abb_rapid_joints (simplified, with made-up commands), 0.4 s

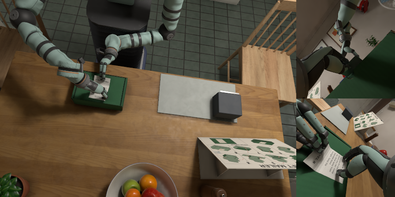R joints 62 34 -55 85 95 -67 -4, 524 -20 89, 0 0 -100, 27 96 0, 36, tips 12 15 104, 18 64 105, 3 64 105. L joints 18 10 -61 99 -65 -75 108, 444 -17 93, 88 -1 -47, -47 6 -88, 0, tips 12 -35 103, 17 -42 105, 4 -43 104. Torso joints 233. Base. Camera 849 133 977, -35 8 -93, -11 99 12
T_ROB_R: MoveAbsJ [62.4,34.5,-55.3,84.6,94.7,-67.0,-4.4], v10, fine, tool0;
T_ROB_R: g_MoveTo 36.4;
T_ROB_R: Set_thumb [12.4,14.8,104.2];
T_ROB_R: Set_index [17.8,63.5,105.3];
T_ROB_R: Set_middle [3.3,64.1,104.9];
T_ROB_L: MoveAbsJ [17.5,10.3,-60.6,98.6,-64.6,-74.7,108.1], v10, fine, tool0;
T_ROB_L: g_MoveTo 0.0;
T_ROB_L: Set_thumb [12.1,-35.4,103.4];
T_ROB_L: Set_index [17.2,-42.2,105.0];
T_ROB_L: Set_middle [3.8,-43.2,104.3];
Set_torso [232.6];
Set_base [0.0,0.0,0.0];

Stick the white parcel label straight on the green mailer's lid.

T_ROB_R: MoveAbsJ [59.7,36.1,-56.4,90.3,91.0,-65.7,-0.7], v80, fine, tool0;
T_ROB_R: Set_thumb [12.4,14.5,104.5];
T_ROB_R: Set_index [17.9,63.3,105.4];
T_ROB_R: Set_middle [3.3,64.3,104.9];
T_ROB_L: MoveAbsJ [17.6,10.4,-60.5,98.6,-64.5,-74.6,108.1], v10, fine, tool0;
T_ROB_L: Set_thumb [15.1,-55.4,94.4];
T_ROB_L: Set_index [15.4,-22.6,94.3];
T_ROB_L: Set_middle [3.8,-35.3,100.3];
